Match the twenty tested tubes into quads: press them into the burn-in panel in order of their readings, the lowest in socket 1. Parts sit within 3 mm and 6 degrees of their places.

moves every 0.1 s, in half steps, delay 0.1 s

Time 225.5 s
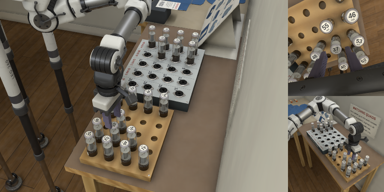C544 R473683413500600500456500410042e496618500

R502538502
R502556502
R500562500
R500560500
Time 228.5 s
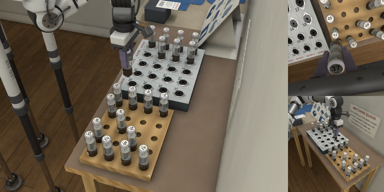C544 R484660459500600499463499407029e487615545

R529514613
R531514613502496500500e432520598
R531514613500496500500e423516592
R531516613502494500500e412496586
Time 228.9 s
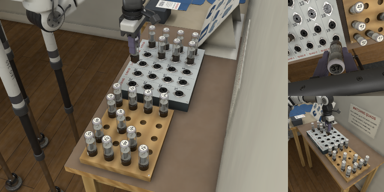C544 R490663482500600500466500406029e475622566

R531516613e412500576
R531514613502496500500e415510569
R530516611500496500500e417512559
R530520611500496498500e414502550
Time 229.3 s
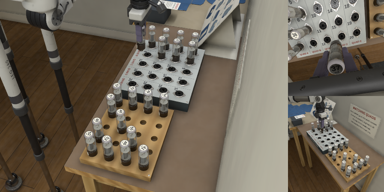C544 R495666504499600500469499405029e458623582

R528532606e424508540
R526540598502498498500
R519548568
R510546536
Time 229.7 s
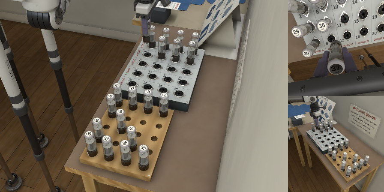C544 R500673524500600500470500404029e442626590

R504532511
R502516502
hold
hold
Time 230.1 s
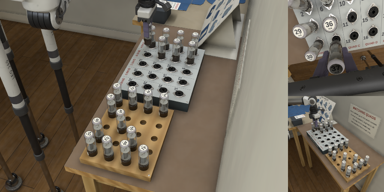C544 R501678527500600500470500404029e440630592

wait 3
R498518500
R498538500
R498550500
R500546500
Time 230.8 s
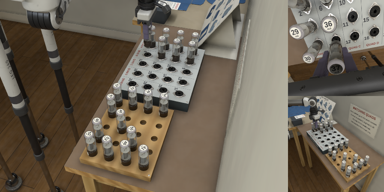C544 R501682527500600500470500404029e440632592

R500534500
R500522500
R500514500
R500514500
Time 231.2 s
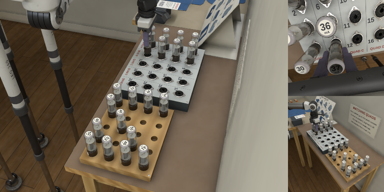C544 R501689527500600500471500404029e440636593

hold
hold
hold
R500510500
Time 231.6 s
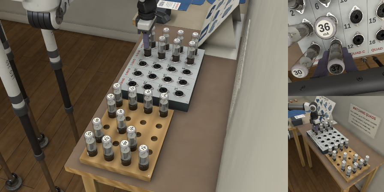C544 R501691527500600500471500404029e440636593

R500520500
R500524500
R500522500
R498524500
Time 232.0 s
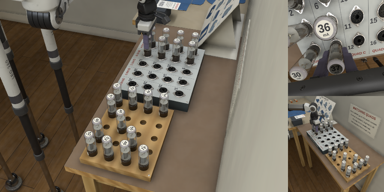C544 R501692527500600500471500404030e440637593

R498522500
R498510500
R498498498
R498494498
hold
